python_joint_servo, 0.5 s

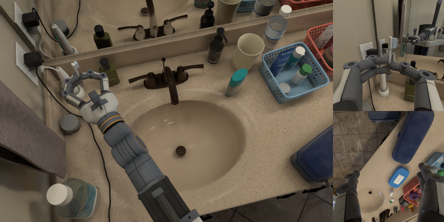R joints -18 107 268 0 -107 -72, 676 39 253, 0 0 -100, 0 100 0, 126, tips 0 -75 146, 12 74 147, -12 74 147. L joints 66 83 69 17 7 69, 339 841 241, 37 93 0, 93 -37 -8, 1, tips 0 10 129, 12 -8 130, -12 -9 130. Torso joints 679. Camera 168 460 859, 31 20 -93, 53 -85 -1
right.servo_j([-0.321, 1.865, 0.268, 0.000, -1.866, -1.251])
right.gripper.move(0.126)
right.move_thumb(0.000, -0.075, 0.146)
right.move_index(0.012, 0.074, 0.147)
right.move_middle(-0.012, 0.074, 0.147)
left.servo_j([1.152, 1.454, 0.069, 0.291, 0.129, 1.201])
left.gripper.move(0.001)
left.move_thumb(0.000, 0.010, 0.129)
left.move_index(0.012, -0.008, 0.130)
left.move_middle(-0.012, -0.009, 0.130)
torso.move(0.679)

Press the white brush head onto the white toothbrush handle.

left.servo_j([1.118, 1.463, 0.135, 1.192, 0.303, 0.371])
left.gripper.move(0.000)
left.move_thumb(0.000, -0.005, 0.119)
left.move_index(0.012, 0.006, 0.120)
left.move_middle(-0.012, 0.005, 0.121)
